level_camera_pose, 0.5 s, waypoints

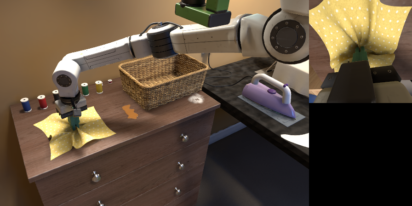R -287 593 715, -7 99 8, 77 0 64, 3. Camera 608, 1 56 83, 100 -2 0
R428648429493599508577500564003

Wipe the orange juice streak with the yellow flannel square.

R428649429493599508577500564005
